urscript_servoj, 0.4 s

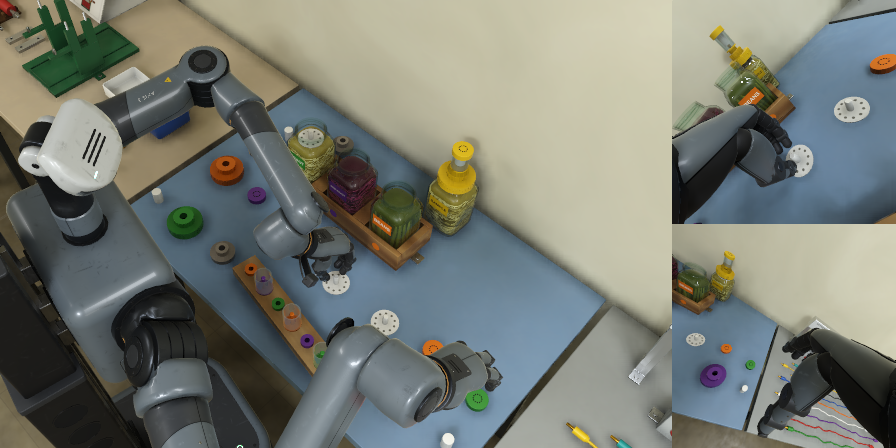R joints -39 76 83 121 100 -97 12, 338 -503 330, 0 0 -100, 100 0 0, 96, tips 17 -13 122, 29 106 123, 6 107 125, -18 107 121. L joints 95 25 -82 103 -122 85 -79, 432 -124 57, 1 -1 -100, -100 0 -1, 20, tips 17 -29 123, 25 -65 124, 6 -65 125, -13 -40 67. Torso joints 549. Base. Camera -1 -706 1207, 35 47 -81, 81 -58 1
servoj([-0.6741, 1.3223, 1.4440, 2.1138, 1.7451, -1.6879, 0.2105]) # right
rq_move(0) # right
set_thumb([0.017, -0.013, 0.122]) # right
set_index([0.029, 0.106, 0.123]) # right
set_middle([0.006, 0.107, 0.125]) # right
set_ring([-0.018, 0.107, 0.121]) # right
servoj([1.6583, 0.4436, -1.4390, 1.8056, -2.1362, 1.4862, -1.3725]) # left
rq_move(203) # left
set_thumb([0.017, -0.029, 0.123]) # left
set_index([0.025, -0.065, 0.124]) # left
set_middle([0.006, -0.065, 0.125]) # left
set_ring([-0.013, -0.040, 0.067]) # left
set_torso([0.549])
set_base([0.000, 0.000, 0.0000])

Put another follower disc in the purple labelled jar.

servoj([-0.6739, 1.3215, 1.4448, 2.1143, 1.7453, -1.6886, 0.2104]) # right
servoj([1.6322, 0.4246, -1.4736, 1.7801, -2.1729, 1.4548, -1.3637]) # left
rq_move(229) # left
set_thumb([0.017, -0.035, 0.123]) # left
set_index([0.025, -0.061, 0.124]) # left
set_middle([0.006, -0.060, 0.124]) # left
set_ring([-0.013, -0.040, 0.066]) # left
set_base([0.000, 0.000, -0.0002])
